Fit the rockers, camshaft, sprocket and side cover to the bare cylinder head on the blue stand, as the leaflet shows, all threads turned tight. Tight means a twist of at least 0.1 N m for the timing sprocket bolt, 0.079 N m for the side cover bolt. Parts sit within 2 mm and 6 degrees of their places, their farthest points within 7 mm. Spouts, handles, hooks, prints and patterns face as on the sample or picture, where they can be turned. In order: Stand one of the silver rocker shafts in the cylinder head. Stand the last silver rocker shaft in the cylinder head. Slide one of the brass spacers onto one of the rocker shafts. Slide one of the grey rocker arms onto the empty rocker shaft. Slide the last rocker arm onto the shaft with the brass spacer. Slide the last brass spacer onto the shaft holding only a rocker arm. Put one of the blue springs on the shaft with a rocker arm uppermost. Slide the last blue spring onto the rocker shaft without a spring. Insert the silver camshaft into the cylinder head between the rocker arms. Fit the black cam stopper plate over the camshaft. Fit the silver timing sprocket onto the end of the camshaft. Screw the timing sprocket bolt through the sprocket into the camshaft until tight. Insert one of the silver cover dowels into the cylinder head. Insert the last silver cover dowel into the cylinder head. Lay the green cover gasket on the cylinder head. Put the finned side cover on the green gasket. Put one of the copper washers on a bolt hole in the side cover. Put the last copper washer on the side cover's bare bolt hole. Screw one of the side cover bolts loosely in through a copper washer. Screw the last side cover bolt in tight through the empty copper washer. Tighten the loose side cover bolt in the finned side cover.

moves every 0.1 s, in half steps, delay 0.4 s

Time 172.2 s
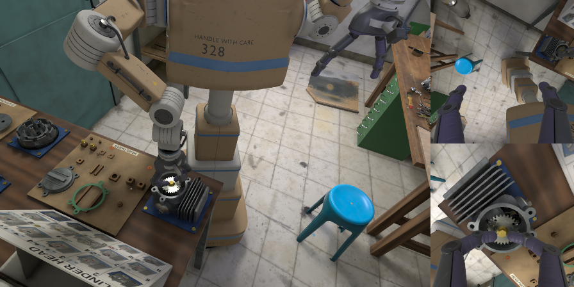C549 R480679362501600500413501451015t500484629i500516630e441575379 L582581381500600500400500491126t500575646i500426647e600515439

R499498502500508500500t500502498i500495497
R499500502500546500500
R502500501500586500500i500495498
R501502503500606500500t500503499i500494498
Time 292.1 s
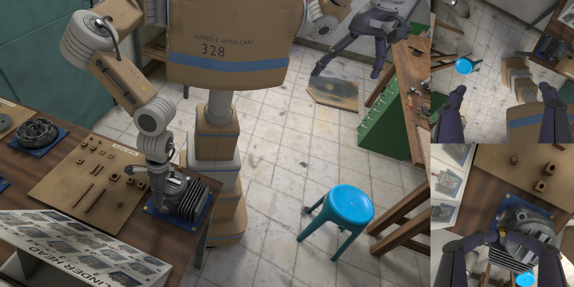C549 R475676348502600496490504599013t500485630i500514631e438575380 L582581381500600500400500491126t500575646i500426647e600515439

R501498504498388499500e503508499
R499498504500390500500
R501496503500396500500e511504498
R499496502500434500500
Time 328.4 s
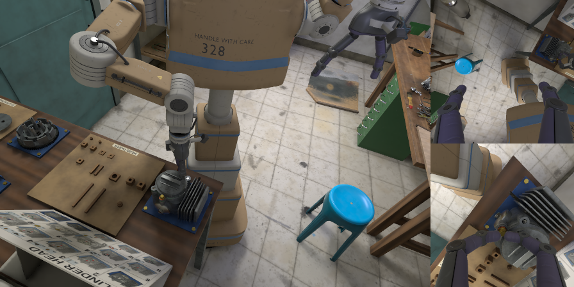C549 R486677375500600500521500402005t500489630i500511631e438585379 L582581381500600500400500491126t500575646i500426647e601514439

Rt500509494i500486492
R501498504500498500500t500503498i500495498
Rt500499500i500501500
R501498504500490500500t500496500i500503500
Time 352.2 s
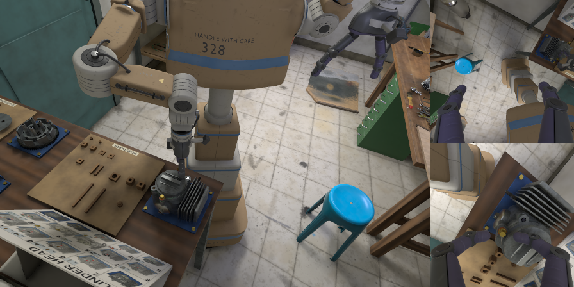C549 R486678376498600494518494402037t500472630i500526630e438593380 L582581381500600500400500491126t500575646i500426647e601514438

R501482504500478500500e497476497
R500464506500458500500e500442494
R503446510500436500500i500499500e499412496
R505436516502426501500e506398500
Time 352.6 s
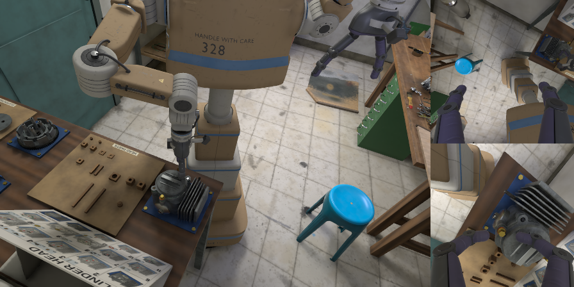C549 R486677375498600493518494402041t500471630i500529630e438593380 L582581381500600500400500491126t500575646i500426647e601514438

R507432523502442501500e504404506
R509436524500466500500e511424510
R509448522e509444510
R505464516502496501500
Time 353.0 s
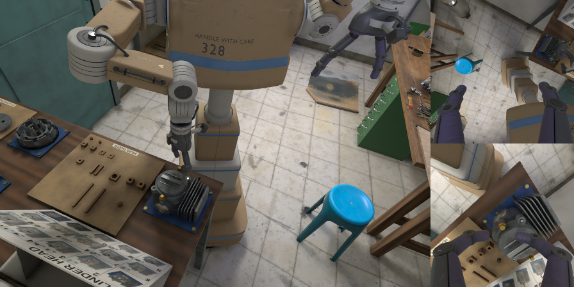C549 R486670377500600493551494414040t500471630i500528631e438583379 L582581381500600500400500491126t500575646i500426647e601514438

R503480510
R501492504
hold
hold
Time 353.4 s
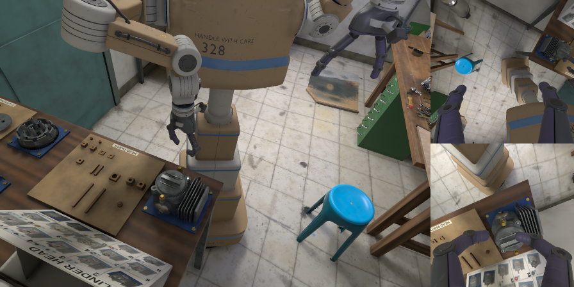C549 R488658381501600493569494428040t500471630i500528631e440565381 L582581381500600500400500491126t500575646i500426647e601514438

hold
hold
hold
hold
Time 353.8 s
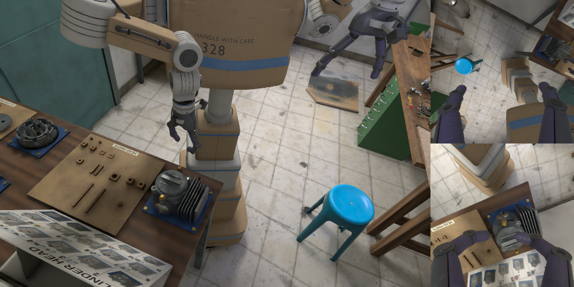C549 R488656382501600493569495428040t500471630i500528631e440564381 L582581381500600500400500491126t500575646i500426647e601514438

hold
hold
hold
hold
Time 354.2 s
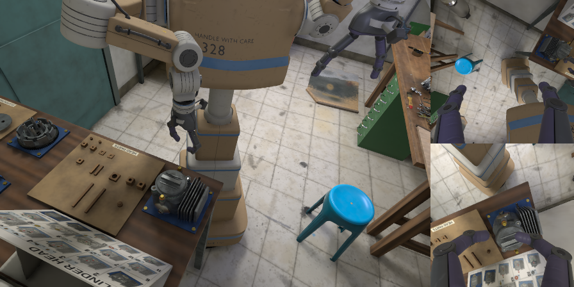C549 R488656382501600493569495428040t500471630i500528631e440564381 L582581381500600500400500491126t500575646i500426647e601514438

hold
hold
hold
hold
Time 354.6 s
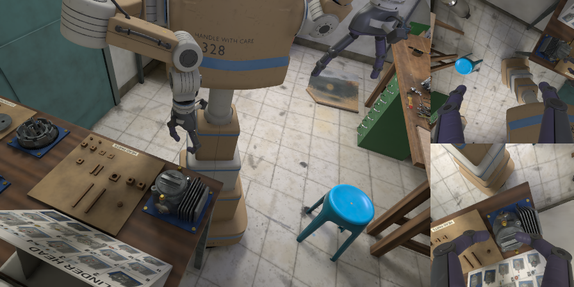C549 R488656382501600493569495428040t500471630i500528631e440564381 L582581381500600500400500491126t500575646i500426647e601514438

done
